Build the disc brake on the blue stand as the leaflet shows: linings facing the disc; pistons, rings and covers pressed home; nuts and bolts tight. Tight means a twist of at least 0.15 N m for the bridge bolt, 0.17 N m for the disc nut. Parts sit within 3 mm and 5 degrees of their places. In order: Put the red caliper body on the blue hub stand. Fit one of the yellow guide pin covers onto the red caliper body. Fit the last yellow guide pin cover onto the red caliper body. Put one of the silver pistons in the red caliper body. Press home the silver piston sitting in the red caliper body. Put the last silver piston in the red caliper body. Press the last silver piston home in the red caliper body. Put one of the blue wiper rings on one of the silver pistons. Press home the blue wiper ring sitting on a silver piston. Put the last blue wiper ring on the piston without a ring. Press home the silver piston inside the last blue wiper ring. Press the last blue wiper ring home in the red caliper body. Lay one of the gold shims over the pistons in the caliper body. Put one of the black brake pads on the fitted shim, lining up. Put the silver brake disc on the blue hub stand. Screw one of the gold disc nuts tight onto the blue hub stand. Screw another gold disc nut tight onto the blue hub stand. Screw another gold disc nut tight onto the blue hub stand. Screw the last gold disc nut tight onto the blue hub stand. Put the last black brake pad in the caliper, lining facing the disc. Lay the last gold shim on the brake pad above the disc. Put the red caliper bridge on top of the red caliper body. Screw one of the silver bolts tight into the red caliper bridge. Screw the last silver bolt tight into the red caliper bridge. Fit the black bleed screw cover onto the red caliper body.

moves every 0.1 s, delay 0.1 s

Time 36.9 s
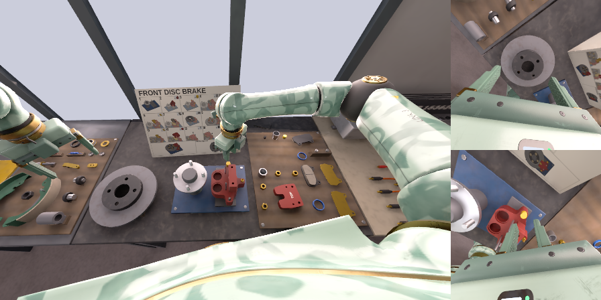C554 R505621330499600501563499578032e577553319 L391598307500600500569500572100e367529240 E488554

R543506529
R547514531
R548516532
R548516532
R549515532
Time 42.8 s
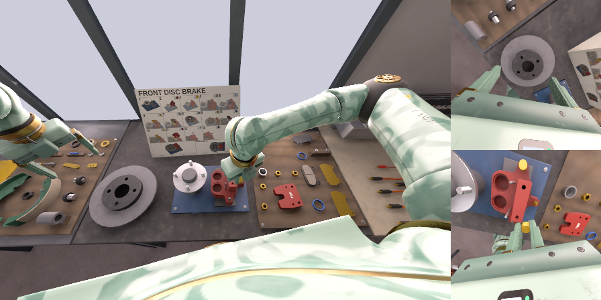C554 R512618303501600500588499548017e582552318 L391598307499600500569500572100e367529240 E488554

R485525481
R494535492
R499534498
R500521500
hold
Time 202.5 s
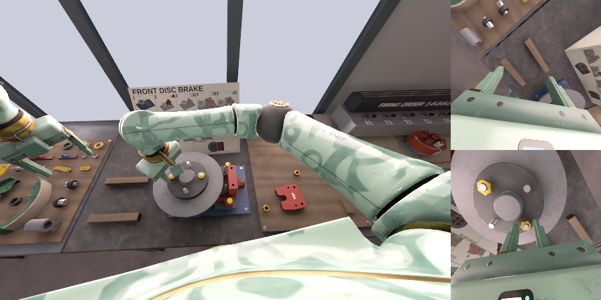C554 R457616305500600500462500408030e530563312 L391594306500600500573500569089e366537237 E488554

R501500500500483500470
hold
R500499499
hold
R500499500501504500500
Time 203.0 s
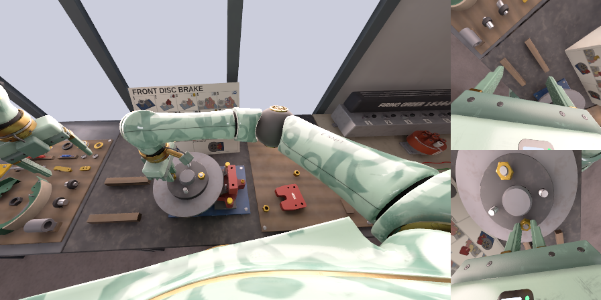C554 R457616305500600500494500400020e530566311 L391594306500600500573500569089e366537237 E488554

R500499500500524500500
R500499500500546500500
R500499500500557499500
R500499500499560499500
R500499499499560499500
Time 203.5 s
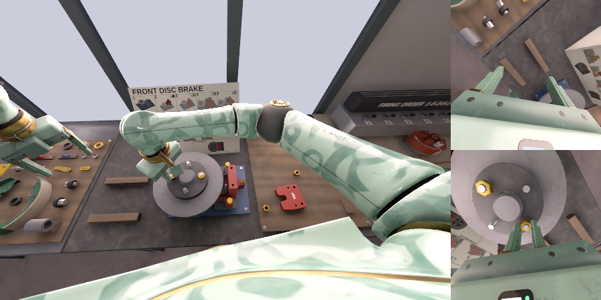C554 R457616305499600500451500413020e530562312 L391594306500600500573500569089e366537237 E488554

R500499499500560499500
R500499499500559499500
R500499499499559499500
R501499499499560499500
R501499499499560499500e498488501
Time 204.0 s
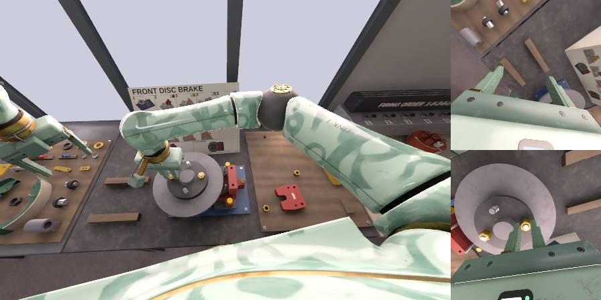C554 R457616305499600500400499503020e529554314 L391594306500600500573500569089e366537237 E488554

R501499499500560499500
R501499499499559499500
R501499499499559499500
R501499498499560499500
R501499498499560498500
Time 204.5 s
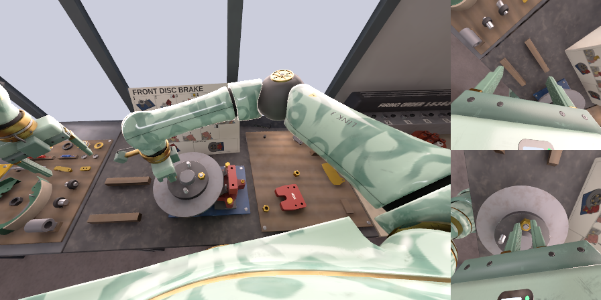C554 R457616306499600501466499594020e528547315 L391594306500600500573500569089e366537237 E488554

R501499498499560498500
R501499498499559499500
R501499498499559499500
R501499498499560499500
R501499497499560499500
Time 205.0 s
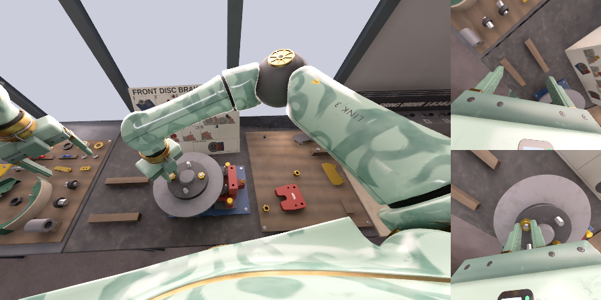C554 R457616306499600501568500573020e526538314 L391594306500600500573500569089e366537237 E488554

R501499497499559499500
R502499497499559499500
R502499497499560499500
R502499497499556499500
R501499497499535499500
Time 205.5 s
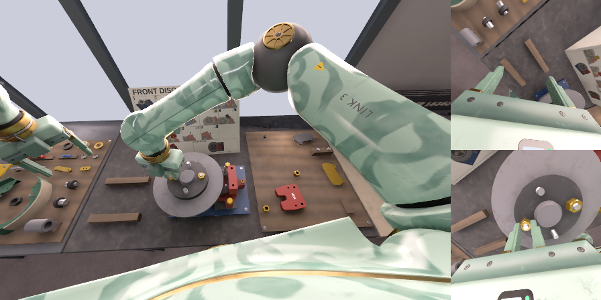C554 R457616306499600501596501473020e522529311 L391594306500600500573500569089e366537237 E488554

R501499497499513499500
hold
hold
R501499497499499499510
hold
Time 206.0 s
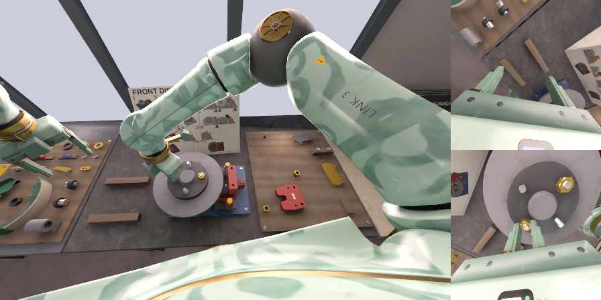C554 R457616306499600501583501444020e521526310 L391594306500600500573500569089e366537237 E488554

hold
hold
R501500500500496500500
R501500500500478500500
R500499500500459501500
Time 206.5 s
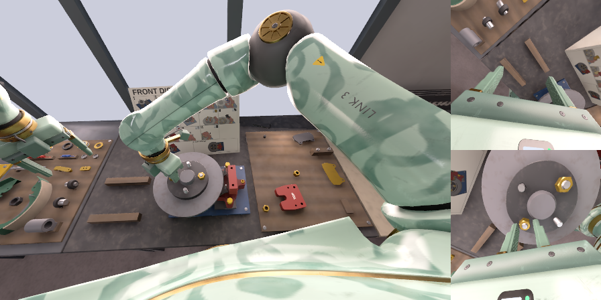C554 R457616305500600500584500445030e521527310 L391594306500600500573500569089e366537237 E488554

R501500502501449501500
R501500500500446501500
R500500500500446501500
R499500500500446501500
R500500500500446501500
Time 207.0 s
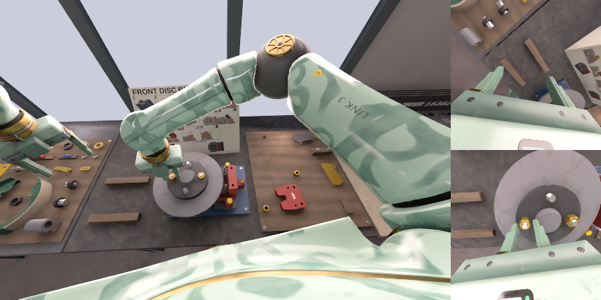C554 R457616305500600500595500530030e524535313 L391594306500600500573500569089e366537237 E488554

R500500501501447501500
R500500500501447501500
R500500499500446501500
R500499500500446501500
R500499500501447501500
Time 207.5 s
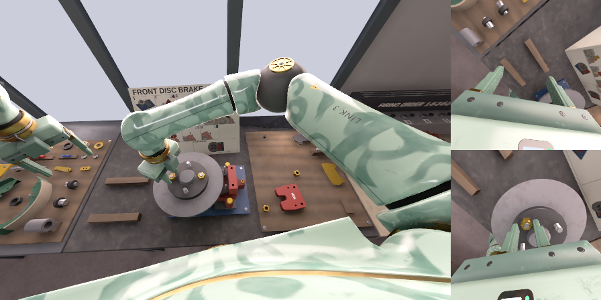C554 R457616305499600500528500596030e527544314 L391594306500600500573500569089e366537237 E488554

R500500500501447500500
R500500500501446500500
R500500500500446501500
R501500500500450501493
R501501500501468500500
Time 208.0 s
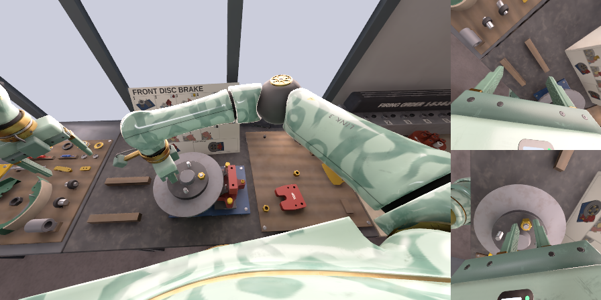C554 R457616306500600500435500576030e529551314 L391594306500600500573500569089e366537237 E488554

R500502499
hold
hold
hold
R501500500500500500477
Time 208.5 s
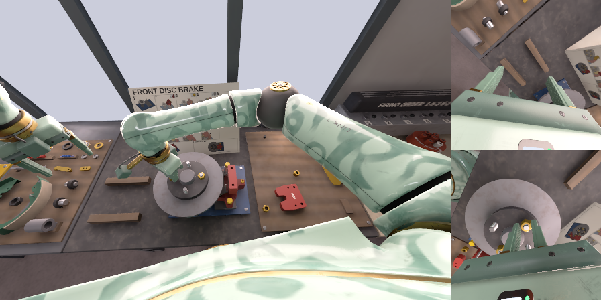C554 R457617305500600500417500555023e529553314 L391594306500600500573500569089e366537237 E488554

hold
R501500499
hold
R501500499500512500500
R501500499499533500500
R501500499499548500500
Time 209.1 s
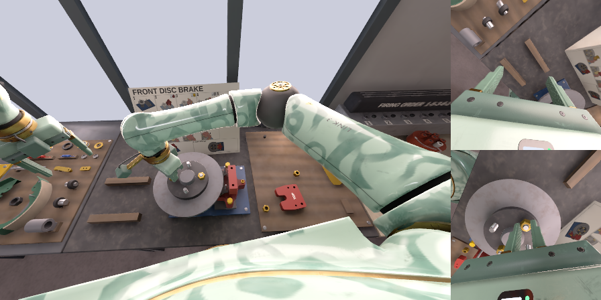C554 R457617305500600501420499560020e529553314 L391594306500600500573500569089e366537237 E488554

R501500499499553499500
R501500499499554499500
R501500498499554499500
R501500498499554499500
R501500498499553499500
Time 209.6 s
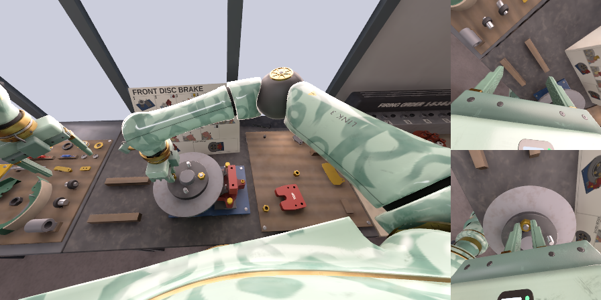C554 R456617306499600501501499600020e528546314 L391594306500600500573500569089e366537237 E488554

R502500498499553499500
R502500498499554499500
R502500498498554499500
R502500497498554499500
R501500497499554499500
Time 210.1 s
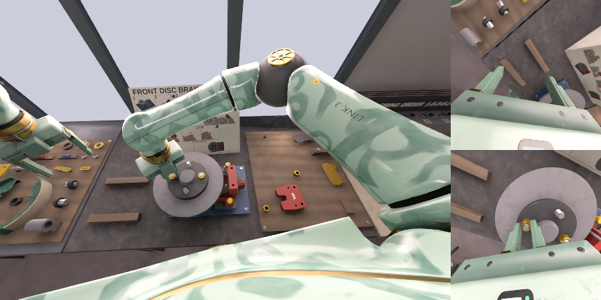C554 R457617306499600501578500563020e526538314 L391594306500600500573500569089e366537237 E488554

R501501497499553498500e492482494
R501501497499553498500
R502501497499554498500
R501501497499542499500
R501501497499521499500
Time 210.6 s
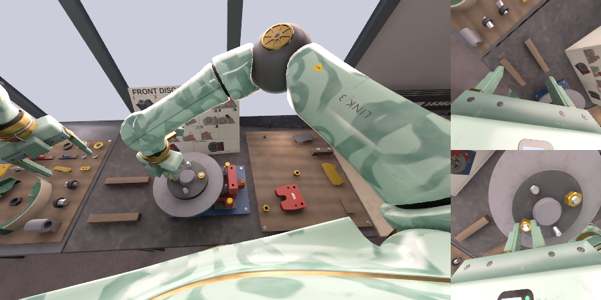C554 R457617306499600501592501461020e522529311 L391594306500600500573500569089e366537237 E488554

hold
hold
R501501497499502500510
R501501497499502500503
R502498497499501500500
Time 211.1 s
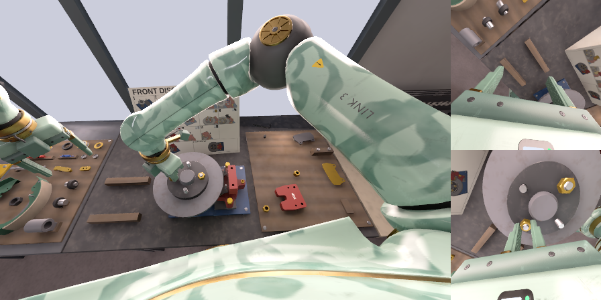C554 R456617306499600501584501446020e521528310 L391594306500600500573500569089e366537237 E488554

R505484499500498500500
R511472501500494500512
R530477503500484500500
R548491506500474500500
R559503508500468500500
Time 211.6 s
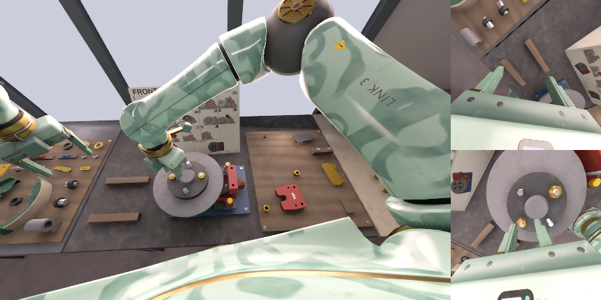C554 R460610306499600500587501450036e528522313 L391594306500600500573500569089e366537237 E488554

R562508509500465500500
R563510508500464500500
R564511508500464500500
R564511508500464500500
R563511508500464500500
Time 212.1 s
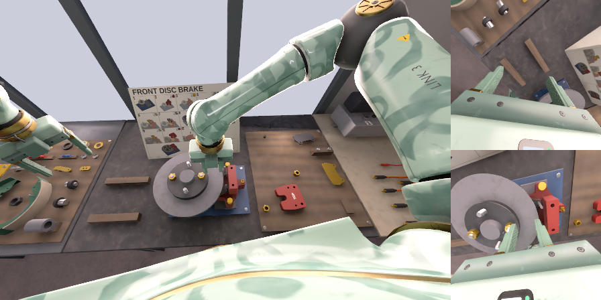C554 R494613311499600500599501514036e559525320 L391594306500600500573500569089e366537237 E488554

R563512508500464500500
R563512508501464500500
R564511508501464500500
R564511509501464499500
R563512509500464499500
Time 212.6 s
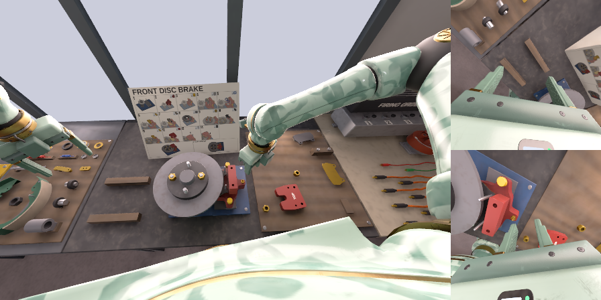C554 R527619315498600500571501571036e594533314 L391594306500600500573500569089e366537237 E488554

R563512509500464500500
R563512508501465500500
R562512509501465500500
R558516508501467499500
R551521507501472499500
